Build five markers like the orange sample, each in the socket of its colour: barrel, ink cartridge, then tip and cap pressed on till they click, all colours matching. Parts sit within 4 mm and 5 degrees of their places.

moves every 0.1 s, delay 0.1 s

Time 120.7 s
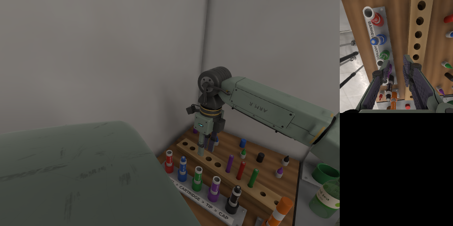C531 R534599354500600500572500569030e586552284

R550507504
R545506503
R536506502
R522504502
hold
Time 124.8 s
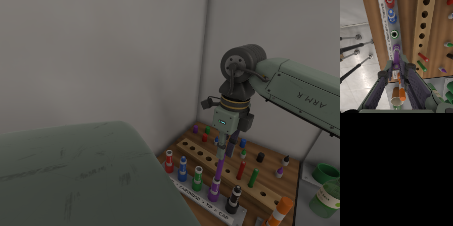C531 R538582333500600500572500569014e592544265

R500515500
R501524500
R500535501501500500500
R500543500e509522501
R500541500
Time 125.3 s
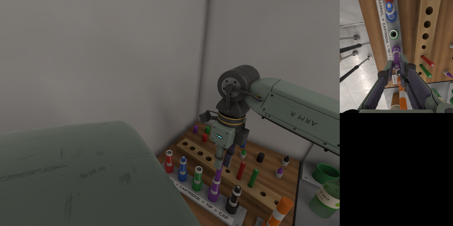C531 R538597333501600500572500569014e595551265

R500534500
R500522500
R500512500
R500505500
hold
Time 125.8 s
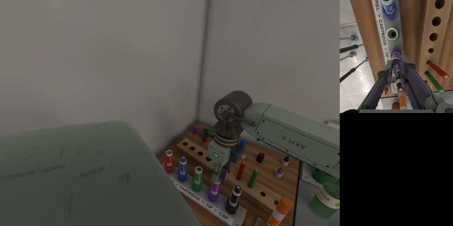C531 R538607333500600500572499569014e597556265

hold
R500501500499499500516
hold
R500501500500500500500
hold
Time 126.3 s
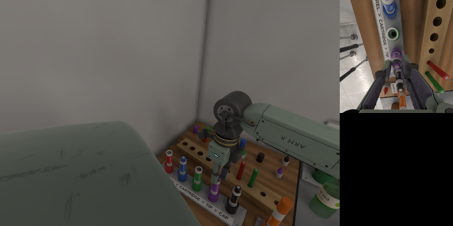C531 R538608333500600500572500570030e597556265

hold
hold
R500493500
R500482500
R509476502
R525478505
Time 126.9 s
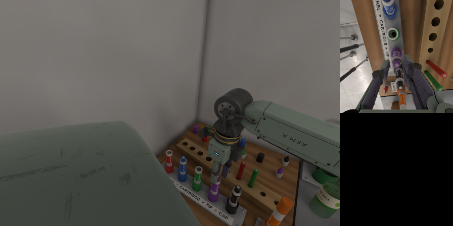C531 R539603333500600500572500570030e596553264

R540486508
R548495510
R551501511
R551504511
R544507509
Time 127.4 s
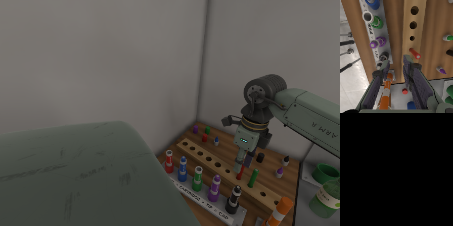C531 R559598337500600500572500570030e598555258

R532512506
R517511504
R507506502
hold
hold
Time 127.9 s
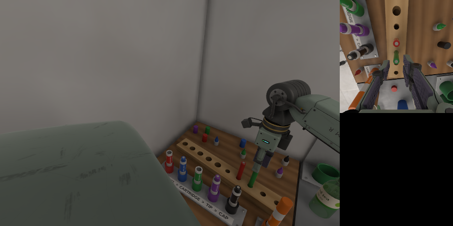C531 R573603340500600500572500570030e600559256

R499508500
R499515500500500500493
R499515500
R500511500
R500506500
